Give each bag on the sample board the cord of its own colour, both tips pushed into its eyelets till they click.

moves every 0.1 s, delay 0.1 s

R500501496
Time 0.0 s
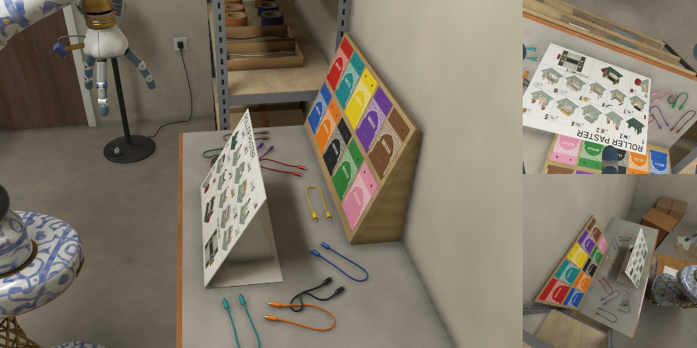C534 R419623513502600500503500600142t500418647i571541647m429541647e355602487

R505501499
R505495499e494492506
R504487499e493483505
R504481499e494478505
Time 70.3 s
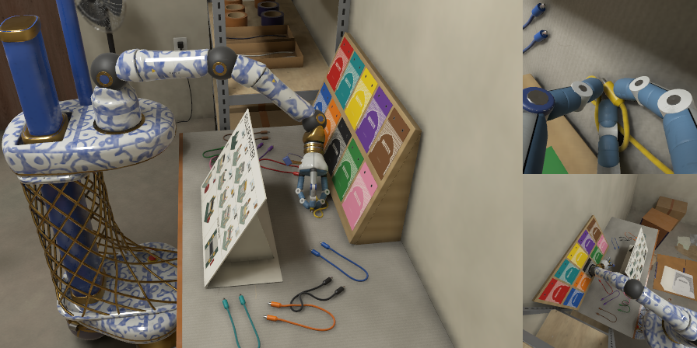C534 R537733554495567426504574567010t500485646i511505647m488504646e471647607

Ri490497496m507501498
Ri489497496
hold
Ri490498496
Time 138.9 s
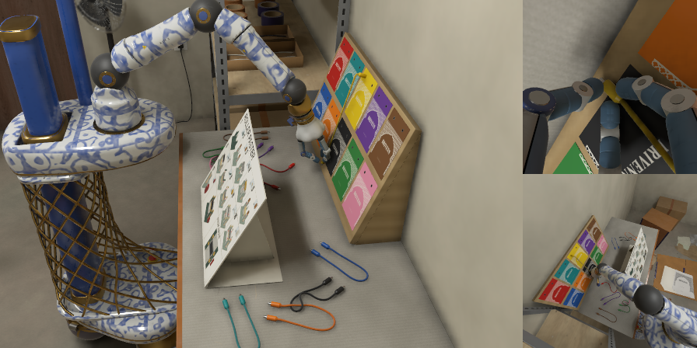C534 R547723601537593505592462512015t500484647i513508647m487508647e462615617

R502502500
R502501500
hold
Ri501503501
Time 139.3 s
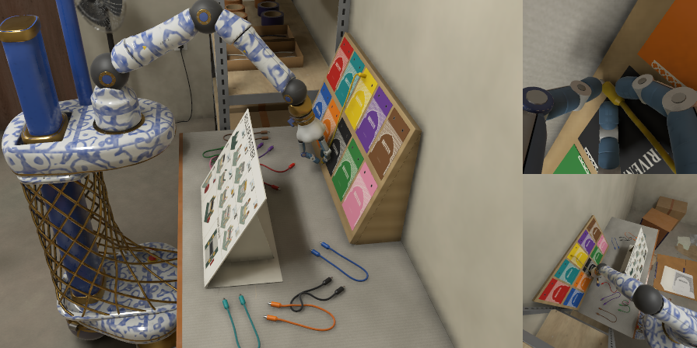C534 R547723601537593505592462512015t500483647i514506646m487506646e462616617

Rm498503501
hold
R502501500i501504501m498504501
R503501500
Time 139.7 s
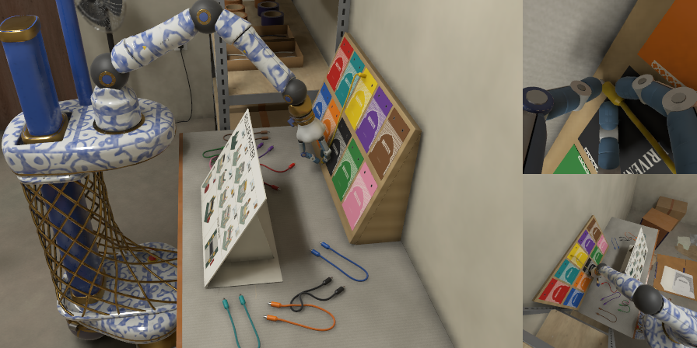C534 R547723602537593505592462512015t500483647i514506646m486507646e462616617

Ri502504502m498504502
Ri502505502m498505502
hold
Ri502506502m497506502
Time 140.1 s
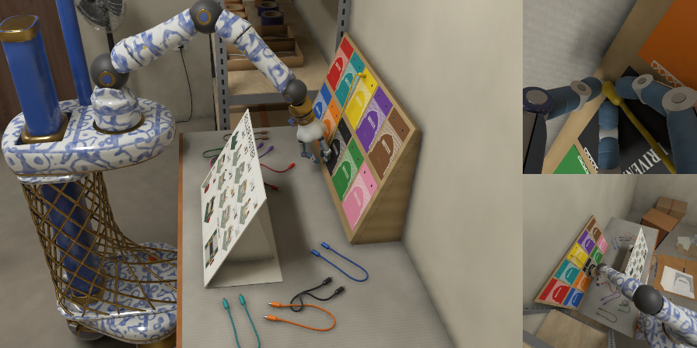C534 R547723601537593505592462512015t500483647i514506646m487506646e462616617

hold
Rt500503500i485493495m515493495
hold
Ri487495495m513495495
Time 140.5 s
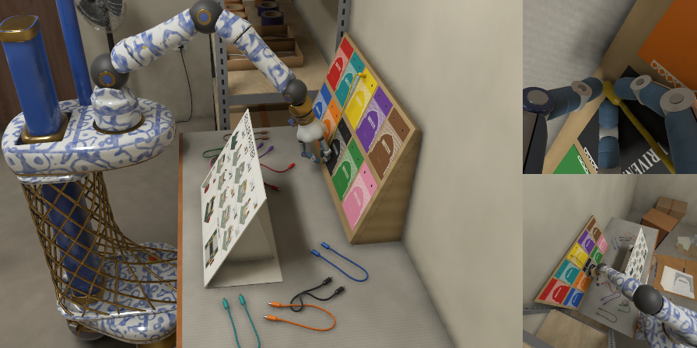C534 R547723601537593505592462512010t500485647i511504646m489504646e462616617

Ri488500496m511500496
hold
hold
hold
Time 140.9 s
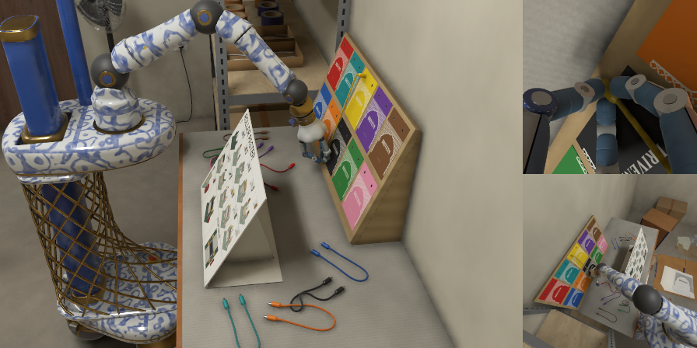C534 R548724602537593505592462512008t500486647i511502647m489502646e462617618

hold
R501501500
hold
hold
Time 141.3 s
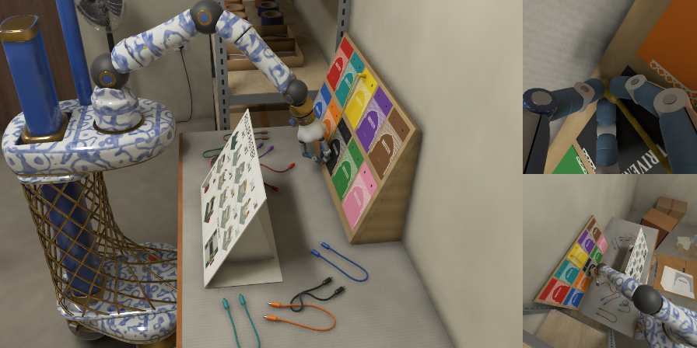C534 R548724602537593505592462512008t500486647i511502647m489502646e462617617

R498499500
R494497499
R491495499
R489493499
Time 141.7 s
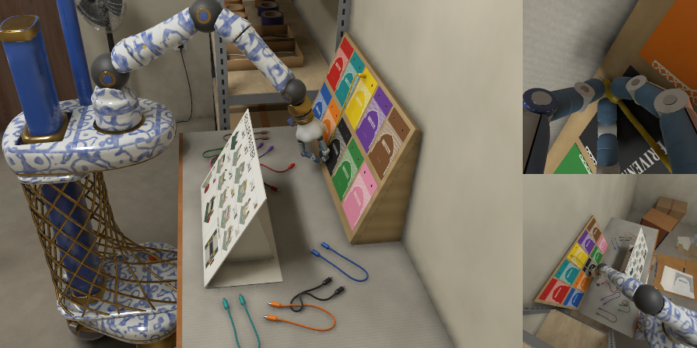C534 R546723601537593505592462512008t500486647i511503647m489503647e462615617

R488490499
R489490499
R494493499
hold
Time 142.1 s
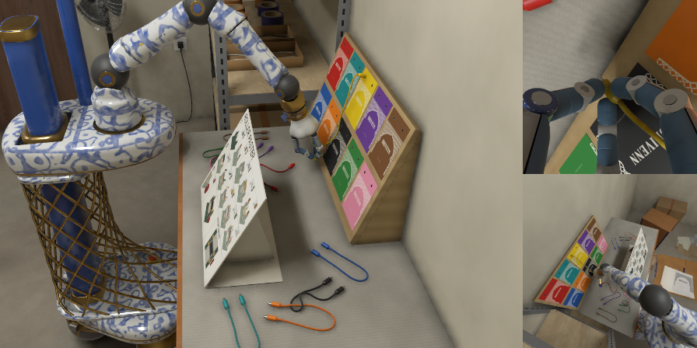C534 R541719601538593505592462512008t500486647i511503647m489503647e458610617

hold
hold
hold
hold
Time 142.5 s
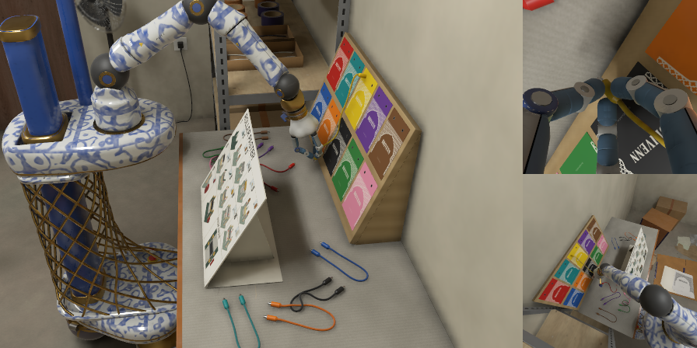C534 R541719601537593505592462512008t500486647i511503647m489503647e458609617

hold
hold
R500491498501504498500
R501482495503510496500
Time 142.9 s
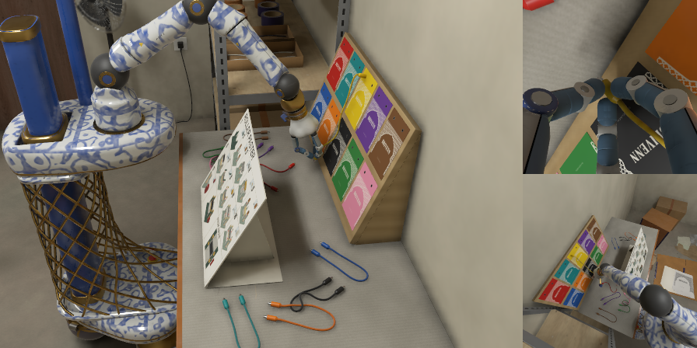C534 R541718601538593505592462511008t500486647i511503647m489503647e458609617

R502475494507521491500
R503471493510530486500
R502470493511531486500
R503470493510528487500
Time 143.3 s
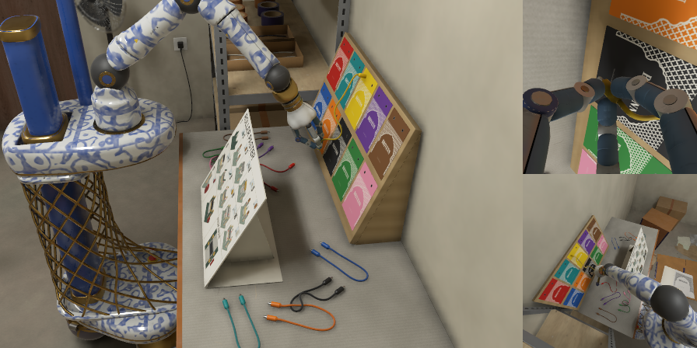C534 R543706598553585499582449474008t500486647i511503647m489503647e452601616

R504470493509526488500
R503470493509525488500
R503470494509525488500
R504470493510525488500
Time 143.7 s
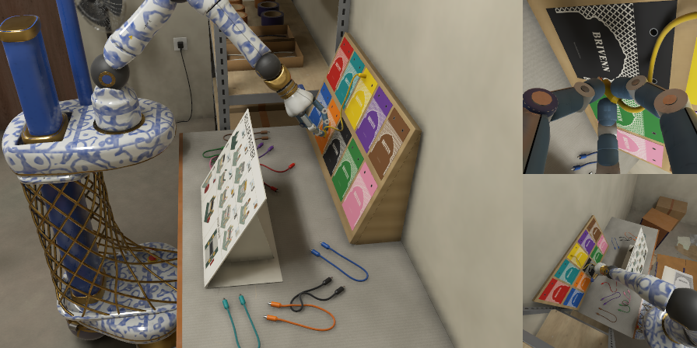C534 R545693594565575488554443437008t500486647i511503647m489503647e444594616

R505470495510524487500
R507470495510523487500e490493504
R509470497510523487500e493495507
R510470500510522487500e495497508
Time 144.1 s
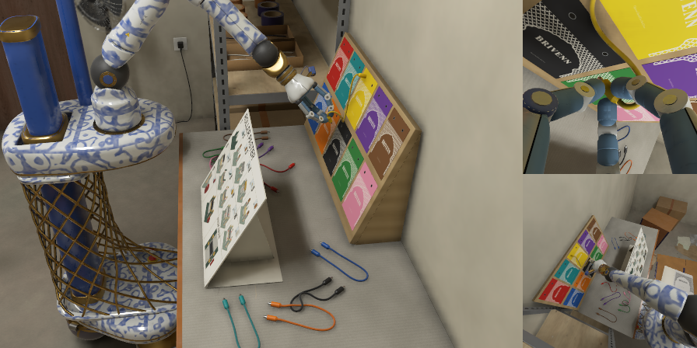C534 R547679591571565474515449415008t500486647i511503647m489503647e439590619

R511470500511522487500
R512470500512522486500
R512470500513522486500
R512470501514522486500
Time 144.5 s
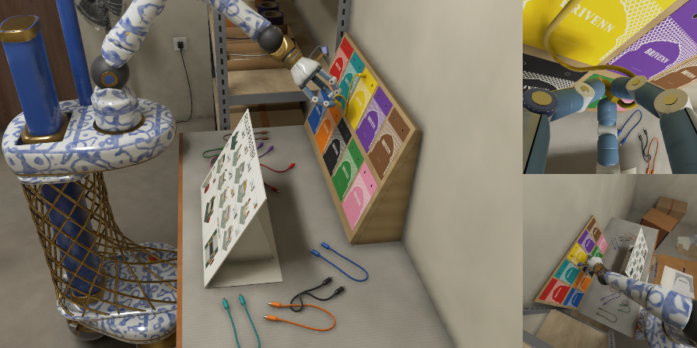C534 R552666591572557460476467409008t500486647i511503647m489503647e437589621

R512470501516525484500
R513471501518526483500
R517476501514520487500
R521483500508512492500
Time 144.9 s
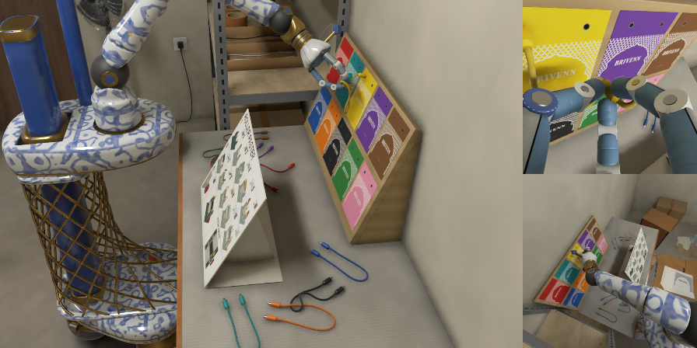C534 R558653591567553448439500420008t500486647i511503647m489503647e439590623

R521494502503505496500
R517502502
R509503501
hold
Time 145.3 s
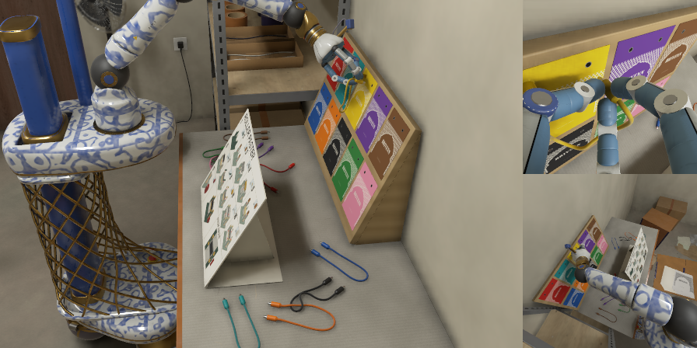C534 R566651592566552446433507426008t500486647i511503647m489503647e446596623

hold
hold
hold
hold
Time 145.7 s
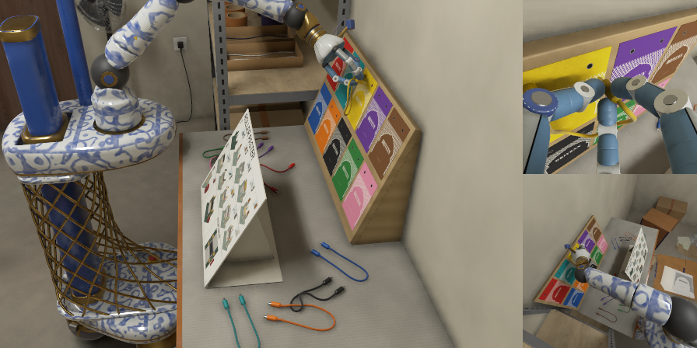C534 R566651592566552446434507425008t500486647i511503647m489503647e446596623

hold
hold
hold
R502499500
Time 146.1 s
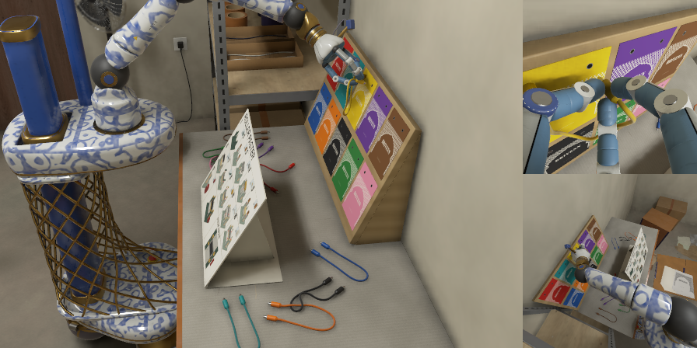C534 R566651592566552446434507425008t500486647i511503647m489503647e446596623

R505499500
R506500501
R506500502500501500500
hold
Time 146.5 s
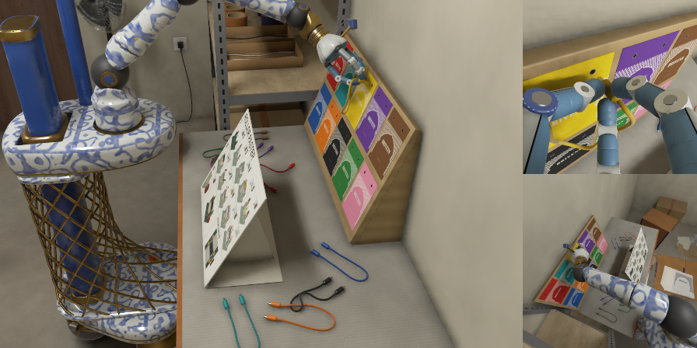C534 R568651592566552446434506426008t500486647i511503647m489503647e448598623

hold
R500500500
hold
hold
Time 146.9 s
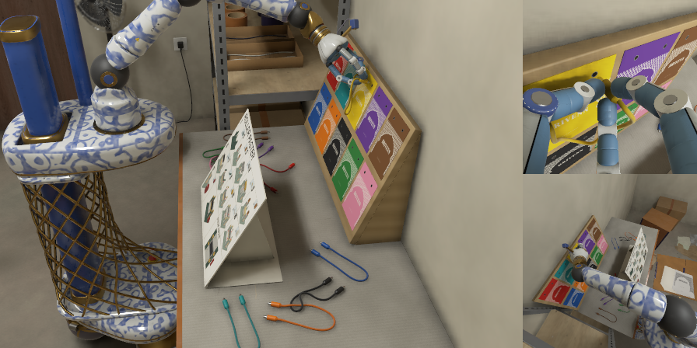C534 R569651592566552445433506426008t500486647i511503647m489503647e449599623

hold
hold
hold
R502500500
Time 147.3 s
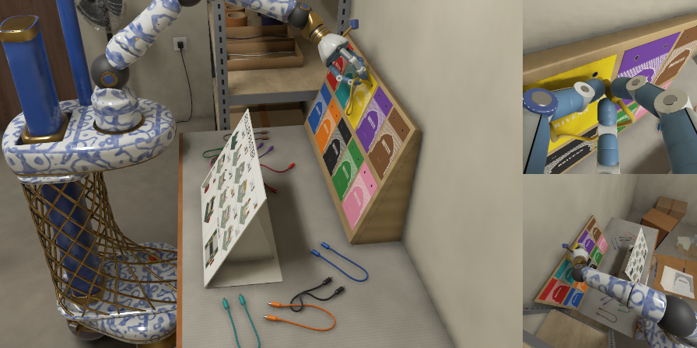C534 R569651592566552445433506426008t500486647i511503647m489503647e449599623

R503501500
R503502500
R503502499
R503502499
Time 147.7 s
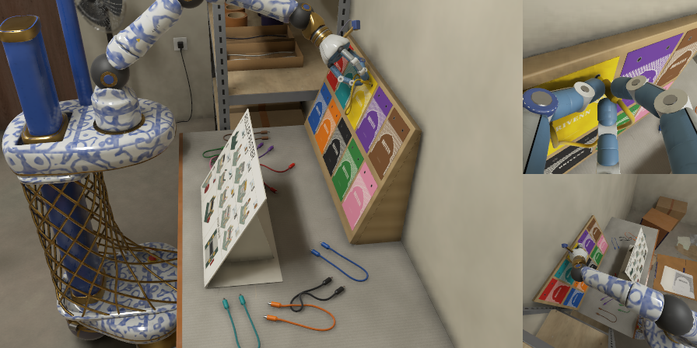C534 R570651592566552445433506426008t500486647i511503647m489503647e450600623

R502502499
R502502499
R502501500
hold
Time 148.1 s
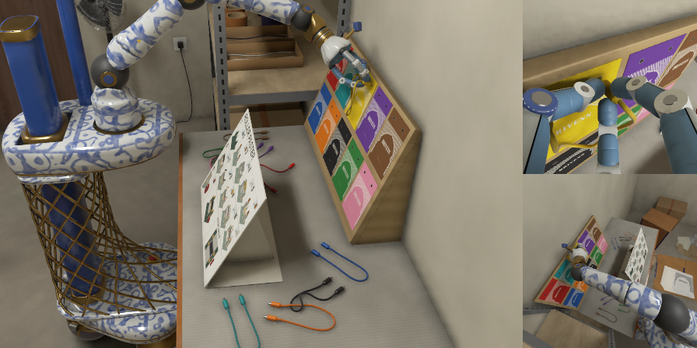C534 R571652592566552445433506426009t500486647i511504647m489504647e451601622

hold
hold
hold
hold
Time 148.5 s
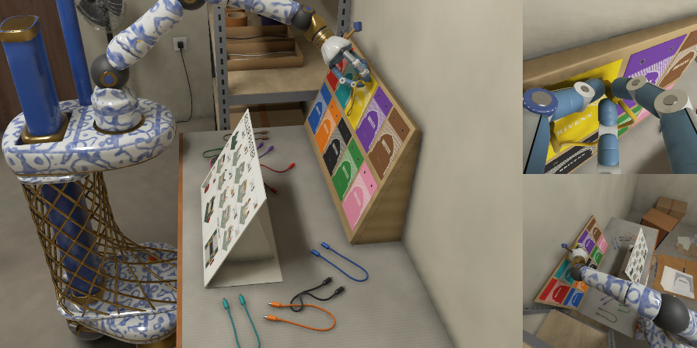C534 R571652592566552445433506426009t500486647i511504647m489504647e451601623

hold
hold
hold
hold
hold
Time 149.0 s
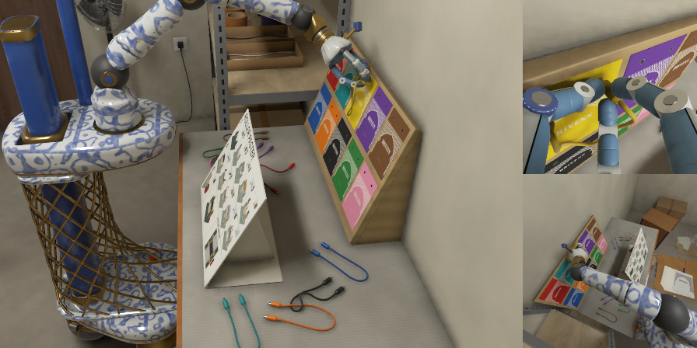C534 R571652592566552445433506426009t500486647i511504647m489504647e451601622

hold
hold
hold
hold
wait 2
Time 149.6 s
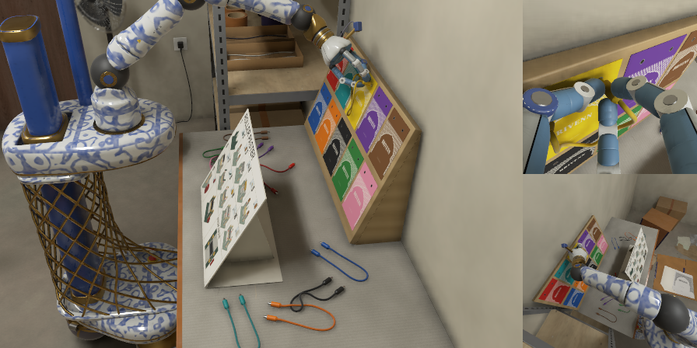C534 R571652592566552445433506426009t500486647i511504647m489504647e451601622

hold
hold
hold
hold
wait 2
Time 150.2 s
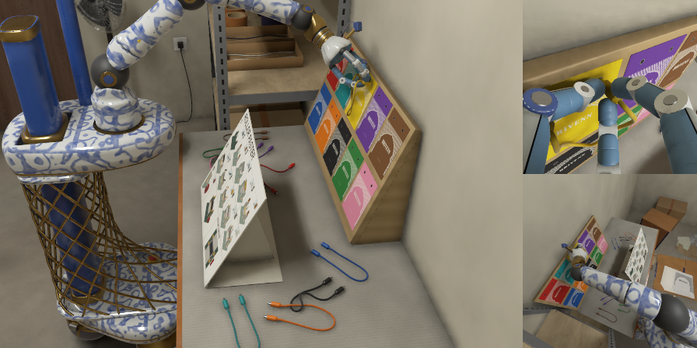C534 R571652592566552445433506426009t500486647i511504647m489504647e451601622

R501501499
R502502500
R503502501
hold
R502501501
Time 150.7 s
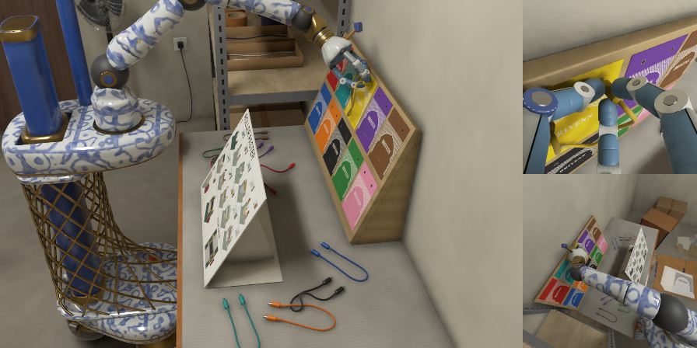C534 R571653592566552445433506426009t500486647i511504647m489504647e451602623

R503500501
R503500500
R502501498
hold
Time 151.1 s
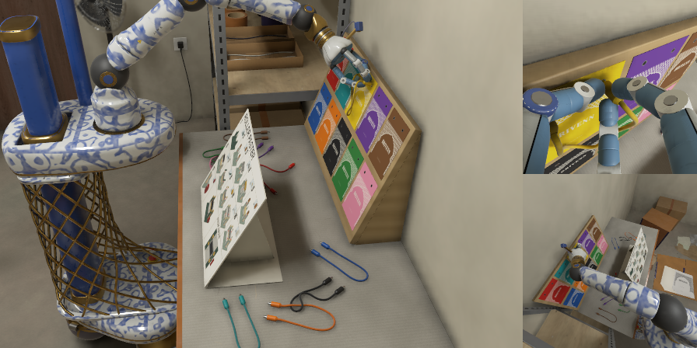C534 R572652592566552445433506426009t500486647i511505647m489505647e452602623

R502501500
hold
hold
hold
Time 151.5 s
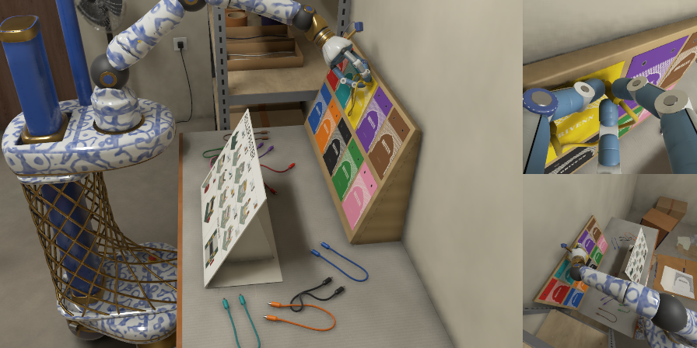C534 R572653592566552445433506426009t500486647i511505647m489505647e452602622

hold
hold
hold
hold
Ri492499497m508498497
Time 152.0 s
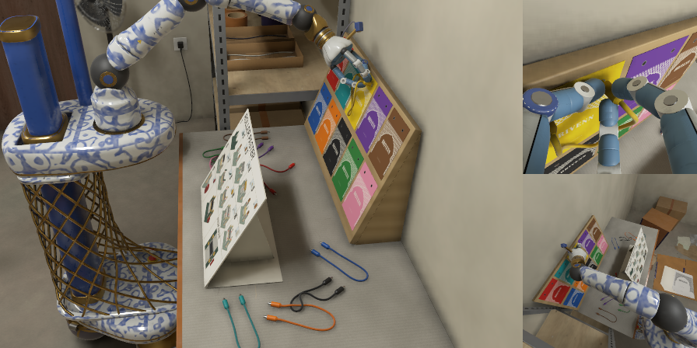C534 R572653592566552445433506426009t500486647i511505647m489505647e452602622

Ri498500499m502500499
Rt500499500i501500500m499500500
Rt500498500i501500500m499501500
Rt500497500i501501500m499501500
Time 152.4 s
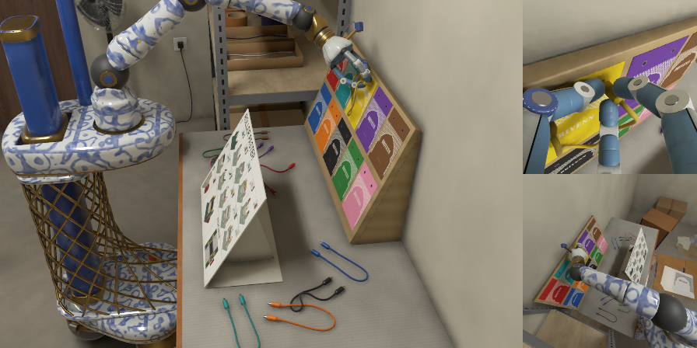C534 R572653592566552445433506426011t500486647i512505648m488506647e452602622

Rt500497500i502501500m498501500
Rt500496500i505504499m496503499
Rt500498500i503503499
Rt500498500m498502500
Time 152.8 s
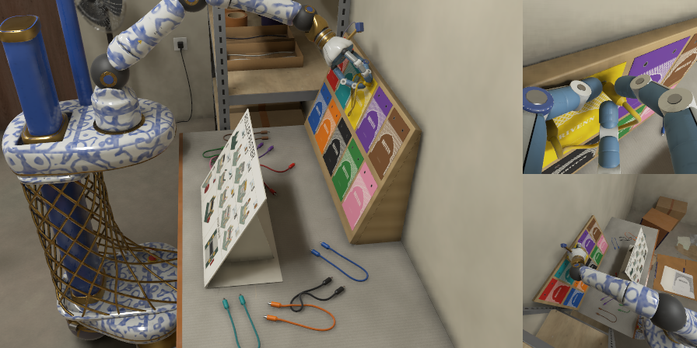C534 R572653592566552445433506426016t500483646i514506647m486507647e452602622

R500500500
R499500499501498499500i500501500
R498500497504490496500t500498501
R497500496507483492500
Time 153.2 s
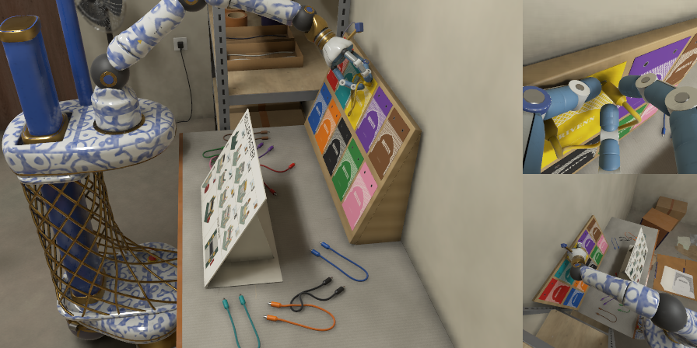C534 R572653592567552446434507425020t500482646i516509647m484509647e451601622

R496501496508483492500
R497502497507485494500t500501500e489489499
R498503496506486495500
R498504497507486495500
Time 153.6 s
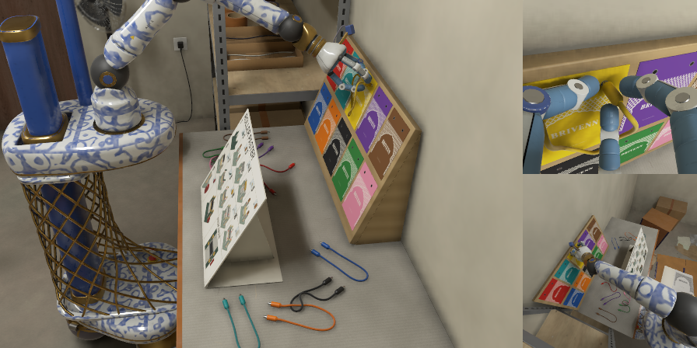C534 R572653591582548469455522413021t500481647i516509647m484509647e445594620

R498502497508482493500
R499498496508480491500
R499498495505487493500
hold
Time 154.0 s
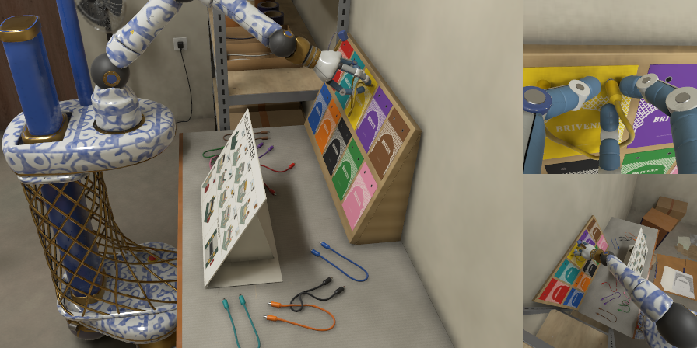C534 R571654591591541497481535408021t500482647i516509647m484509647e447597626

hold
hold
hold
hold
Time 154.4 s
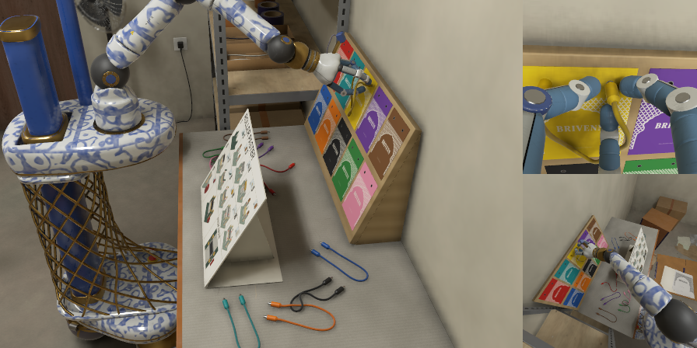C534 R571654590592539501486537408021t500482647i516509647m484509647e447597625

R500500500
hold
R500500499
hold
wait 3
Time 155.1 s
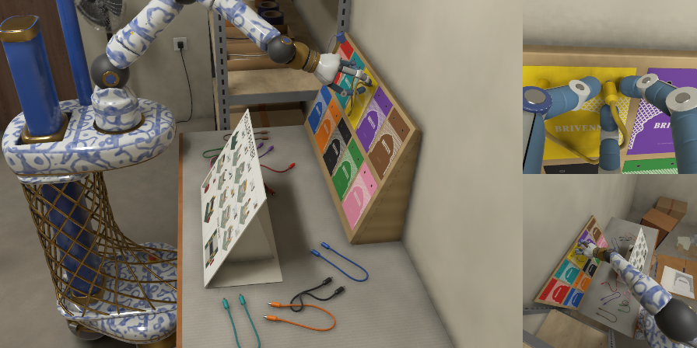C534 R571654590592539501486537408021t500482647i516509647m484509647e448598624

hold
hold
hold
hold
hold
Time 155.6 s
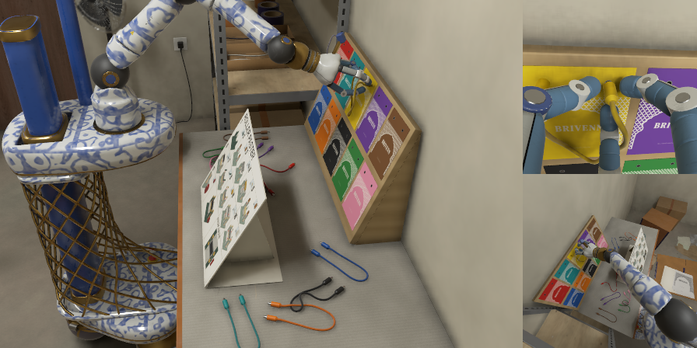C534 R571654590592539501486537408021t500482647i516509647m484509647e447598624

hold
hold
Rt500505500i495497500m505498500
hold
Rt500505500i495497500m505497500
